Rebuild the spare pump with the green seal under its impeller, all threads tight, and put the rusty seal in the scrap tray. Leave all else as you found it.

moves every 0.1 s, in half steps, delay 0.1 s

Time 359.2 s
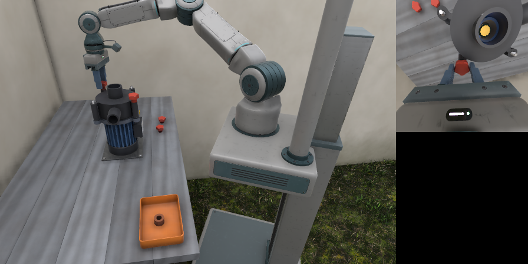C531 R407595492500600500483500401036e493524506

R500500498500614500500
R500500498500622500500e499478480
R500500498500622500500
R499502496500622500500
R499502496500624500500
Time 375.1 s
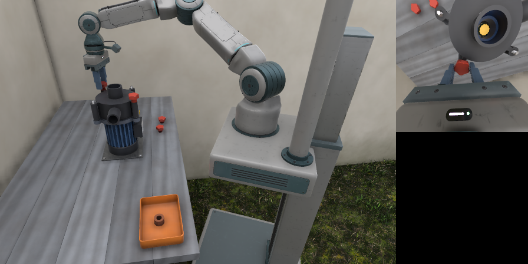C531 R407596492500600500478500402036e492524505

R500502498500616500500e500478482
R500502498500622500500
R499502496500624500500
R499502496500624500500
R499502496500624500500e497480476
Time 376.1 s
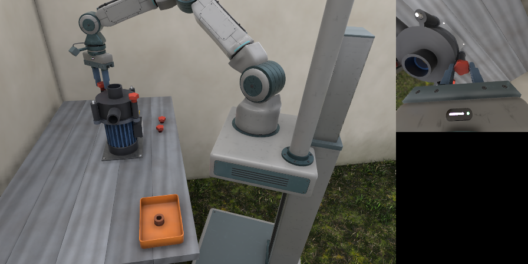C531 R408596492500600500427500569036e492512492

R495504495498622500500e492490473
R493504495498622500500
R493504497500624500500
R493504497500626500500
R493504497500624500500
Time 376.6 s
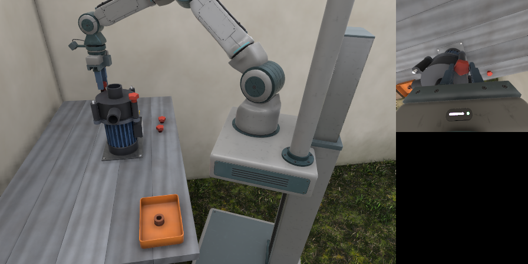C531 R408596492500600500525500597036e490509484

R494504499500624500500
R494504501500624500500e490494476
R494504501500624500500
R497504503500624500500
R497504503500624500500
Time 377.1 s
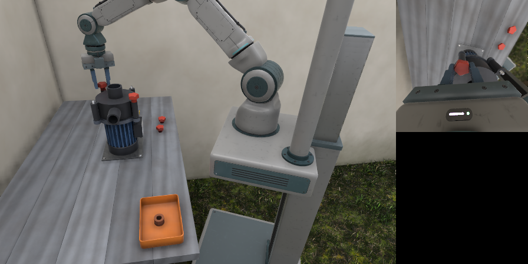C531 R407596491500600500597500525036e488506477

R497504503500624500500
R499506504500624500500
R501506504500624500500
R501506504500624498500e490502476
R503506503502624498500
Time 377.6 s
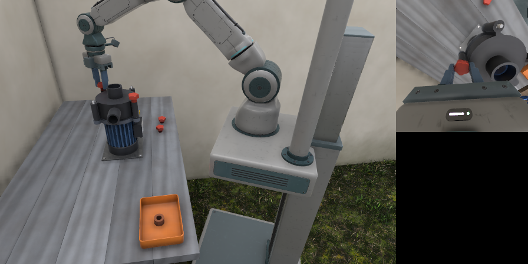C531 R407596491499600500569501427036e486506469

R503506503500622498500
R505506503500608498500
R504506501500590498500
R504506501500570498500
R504506499500556498500e491508477
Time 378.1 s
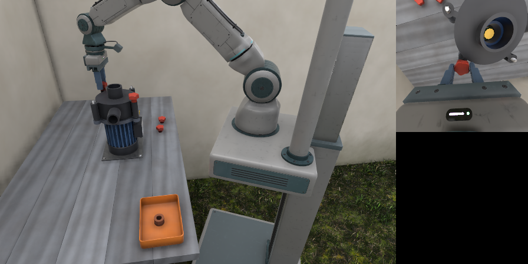C531 R407596492499600500491500400036e484506463

R504506499500536498500
hold
hold
R500500500500500500500
hold
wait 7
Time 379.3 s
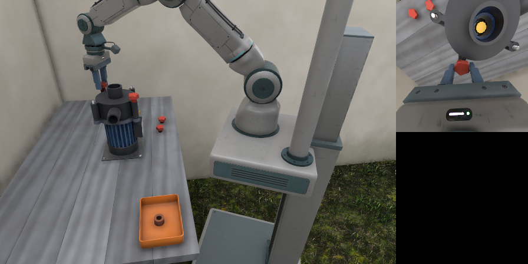C531 R407596492499600500478500402036e483507461

R500500500500500500518
hold
R500500500
hold
R502490500500504498500
R504472501500506498500e501496485
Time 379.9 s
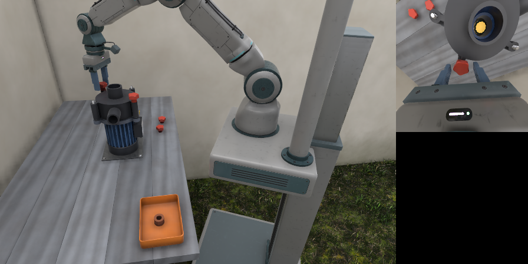C531 R406596491499600500478500402054e483507460

R507456505500496498500e509488484
R514450509500480500500e518482496
R531456526500458500500
R556468547500438500500
R579480566500420500500
